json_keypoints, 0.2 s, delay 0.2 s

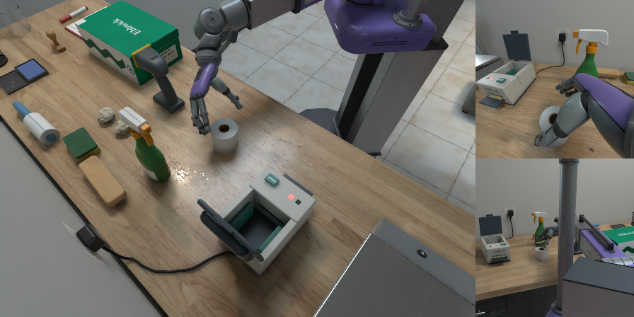R 544 517 110, -46 48 -74, 72 70 1, 93, tips 15 -10 122, 21 103 119, 4 105 123, -13 105 119, -28 102 98. Camera 511 1017 643, 0 -57 -82, -100 4 -3
{"arm": {"points": [599.8, 459.1, 199.1, 503.7, 477.3, 109.6, 584.5, 556.4, 110.3], "thumb": [15.1, -9.9, 122.0], "index": [21.2, 103.4, 119.0], "middle": [4.0, 105.2, 122.7], "ring": [-12.7, 105.3, 119.1], "little": [-28.3, 101.5, 98.4]}}

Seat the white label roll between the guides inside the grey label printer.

{"arm": {"points": [601.6, 456.2, 196.3, 505.2, 474.1, 106.9, 586.1, 553.2, 107.2], "thumb": [14.8, -9.7, 122.0], "index": [21.3, 103.4, 119.1], "middle": [3.9, 105.4, 123.0], "ring": [-12.6, 106.2, 119.1]}}
